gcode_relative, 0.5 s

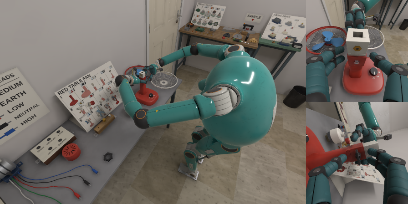R 573 10 170, -1 100 1, 21 -1 98, 46, tips 0 -32 145, 12 31 147, -12 31 147. L 574 57 174, 0 -88 -48, -100 0 0, 56, tips 0 37 145, 12 -36 147, -12 -36 146. Base. Camera 88 746 796, 34 -61 -71, -86 -51 2

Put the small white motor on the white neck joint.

T1 G91 G1 X-43.5 Y-95.5 Z32.8 A9.5 B16.7 C4.2 S90.0
T1 M100 (thumb) 0.0 -22.2 0.1
T1 M100 (index) 0.0 20.9 -0.2
T1 M100 (middle) 0.0 20.6 0.5
T2 G91 G1 X-23.6 Y101.6 Z24.6 A4.7 B1.3 C11.5 S108.1
T2 M100 (thumb) 0.0 26.0 1.1
T2 M100 (index) 0.0 -26.7 0.1
T2 M100 (middle) 0.0 -27.0 0.8
